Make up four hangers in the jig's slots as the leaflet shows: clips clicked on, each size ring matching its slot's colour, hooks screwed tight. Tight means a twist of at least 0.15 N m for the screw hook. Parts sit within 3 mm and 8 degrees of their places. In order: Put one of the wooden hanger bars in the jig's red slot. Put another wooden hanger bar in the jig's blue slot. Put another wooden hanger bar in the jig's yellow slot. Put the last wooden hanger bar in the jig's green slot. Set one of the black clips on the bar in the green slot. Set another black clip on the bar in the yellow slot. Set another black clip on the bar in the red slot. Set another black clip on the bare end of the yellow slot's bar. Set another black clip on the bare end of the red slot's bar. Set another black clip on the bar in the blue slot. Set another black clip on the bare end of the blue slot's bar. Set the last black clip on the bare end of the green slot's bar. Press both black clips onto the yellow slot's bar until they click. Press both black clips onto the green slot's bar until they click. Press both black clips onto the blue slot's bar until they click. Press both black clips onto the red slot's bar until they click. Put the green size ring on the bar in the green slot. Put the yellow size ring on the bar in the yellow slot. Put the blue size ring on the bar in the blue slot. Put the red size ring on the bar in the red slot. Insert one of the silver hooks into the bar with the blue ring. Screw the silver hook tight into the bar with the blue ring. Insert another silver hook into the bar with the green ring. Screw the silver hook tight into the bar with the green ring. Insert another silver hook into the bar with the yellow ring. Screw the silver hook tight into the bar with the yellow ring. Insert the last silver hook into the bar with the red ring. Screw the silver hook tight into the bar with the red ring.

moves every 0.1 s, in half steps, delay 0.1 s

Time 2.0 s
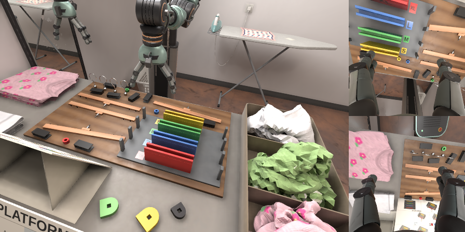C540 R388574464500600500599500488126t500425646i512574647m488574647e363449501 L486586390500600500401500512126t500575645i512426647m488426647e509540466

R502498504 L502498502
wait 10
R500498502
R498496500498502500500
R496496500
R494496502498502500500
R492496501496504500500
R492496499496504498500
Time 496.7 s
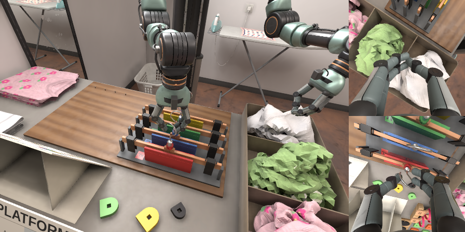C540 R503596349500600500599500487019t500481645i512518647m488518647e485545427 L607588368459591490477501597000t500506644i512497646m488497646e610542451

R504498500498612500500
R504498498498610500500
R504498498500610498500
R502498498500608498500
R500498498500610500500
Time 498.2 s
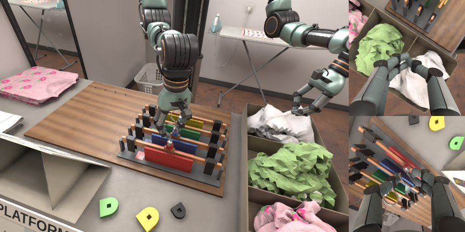C540 R504596346499600500409499458022t500480646i512518647m488520647e486544424 L607588368459591490477501597000t500506644i512497646m488497646e610542451

Rt500502499
R498498504500490500500t500498499i500504500m500500499
R500498506500454500500m500501499
R502498506500420500500t500497500i500503500
R504498506500406500500m500502500
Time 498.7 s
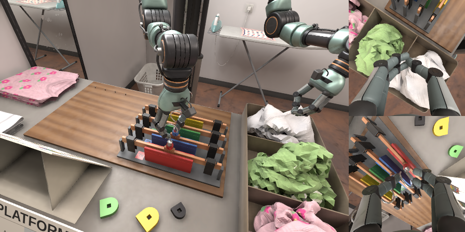C540 R504596347499600500422499438024t500479645i512521647m488519646e486544425 L607588368459591490477500597000t500506644i512497646m488497646e610542451

R502492506500416500500m500502501
R500478504500452500500
R500460502t500494500i500506500m500507500
R500444502500498500500t500491500i500509500m500509500
R500438502
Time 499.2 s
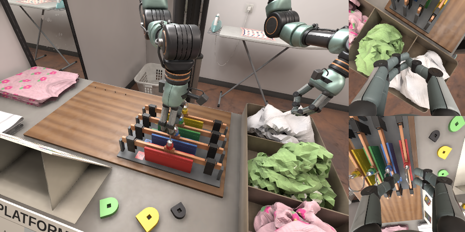C540 R504590347500600499460499408033t500474645i512524647m488524646e486544425 L607588368459591490477501597000t500506644i512497646m488497646e610542451

R498450502
R498468504
R498484502
hold
hold
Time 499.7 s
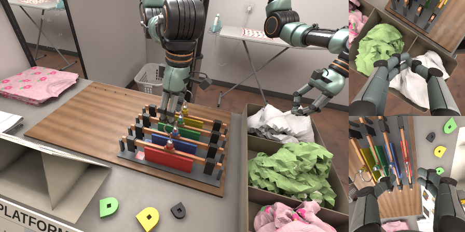C540 R504581347500600500460499408045t500468645i512530647m488530647e487542423 L607588368459591490477501597000t500506644i512497646m488497646e610542451

hold
R502482498494500498500t500498500i500502500m500502500
R501462492486500495500t500493500i500508500m500508500 Lt500503500i500497500m500498500
R501438490475500494500t500493500 Lt500514501i500486501m500486501
R501418490469500492500 Lt500519502i500477501m500481501
